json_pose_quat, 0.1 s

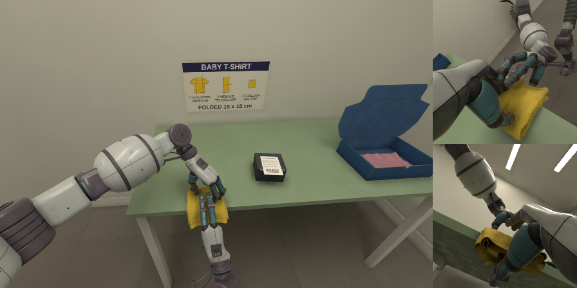R 665 -4 777, 99 13 -4, 4 0 100, 119, tips 21 -13 152, 30 130 154, 5 130 154. L 712 -7 809, 0 1 -100, 50 86 0, 56, tips 22 -20 153, 30 -96 154, 6 -96 154. Base. Head -5 35. Camera 232 -8 1382, 82 -7 -57, -9 -100 0
{"right": {"position": [0.665, -0.004, 0.777], "rotation": [0.457, 0.474, 0.541, 0.523], "gripper": 0.119, "thumb": [0.021, -0.013, 0.152], "index": [0.030, 0.130, 0.154], "middle": [0.005, 0.130, 0.154]}, "left": {"position": [0.712, -0.007, 0.809], "rotation": [0.003, -0.261, -0.965, -0.003], "gripper": 0.056, "thumb": [0.022, -0.020, 0.153], "index": [0.030, -0.096, 0.154], "middle": [0.006, -0.096, 0.154]}, "base": [0.000, 0.000, 0.000], "head": [-0.088, 0.609]}

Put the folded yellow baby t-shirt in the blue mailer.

{"right": {"position": [0.663, -0.004, 0.777], "gripper": 0.102, "thumb": [0.022, 0.001, 0.153], "index": [0.030, 0.121, 0.154], "middle": [0.005, 0.120, 0.154]}, "left": {"position": [0.712, -0.007, 0.807], "rotation": [0.003, -0.261, -0.965, -0.004], "gripper": 0.055, "index": [0.030, -0.095, 0.154]}}
